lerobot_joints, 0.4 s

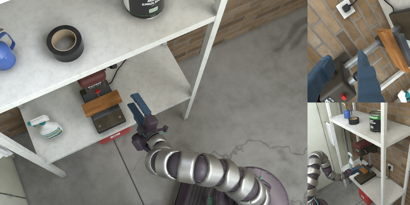R joints 9 20 -10 34 44 -26 -46, 629 -265 784, 74 -62 -25, 9 47 -88, 55. Torso joints 75. Camera 367 215 2319, 10 -32 -94, -95 -32 1
{"j1.pos": 8.5, "j2.pos": 20.0, "j3.pos": -10.2, "j4.pos": 33.7, "j5.pos": 43.6, "j6.pos": -26.4, "j7.pos": -46.3, "grip.pos": 47, "t1.pos": 75.2}

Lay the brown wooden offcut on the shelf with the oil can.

{"j1.pos": 10.5, "j2.pos": 24.0, "j3.pos": -11.0, "j4.pos": 32.8, "j5.pos": 47.9, "j6.pos": -32.0, "j7.pos": -57.7, "grip.pos": 44, "t1.pos": 73.4}
